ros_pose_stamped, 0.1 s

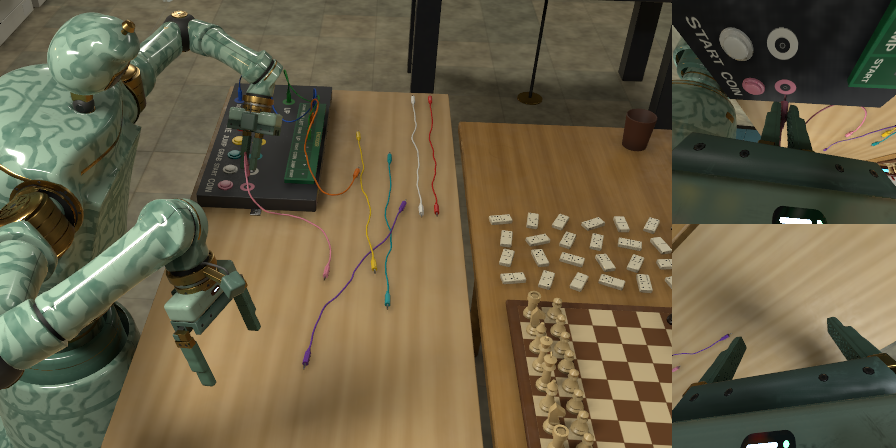R 489 -444 993, 32 -13 -94, -38 -92 -1, 110. L 396 260 849, -12 -50 -86, 97 -24 1, 10. Base. Camera 692 -1248 1840, -5 80 -60, 100 7 1
right_pose: {position: {x: 0.4886, y: -0.4436, z: 0.9927}, orientation: {x: 0.965, y: -0.193, z: 0.173, w: 0.030}}
right_gripper: {position: 0.1100}
left_pose: {position: {x: 0.3956, y: 0.2605, z: 0.8490}, orientation: {x: 0.761, y: 0.592, z: -0.207, w: 0.166}}
left_gripper: {position: 0.0103}
base: {forward: 0.0000, left: 0.0000, turn_left: 0.000}

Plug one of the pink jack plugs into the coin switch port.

right_pose: {position: {x: 0.4887, y: -0.4438, z: 0.9926}, orientation: {x: 0.965, y: -0.193, z: 0.173, w: 0.030}}
left_pose: {position: {x: 0.3931, y: 0.2594, z: 0.8405}, orientation: {x: 0.761, y: 0.592, z: -0.207, w: 0.166}}
left_gripper: {position: 0.0001}
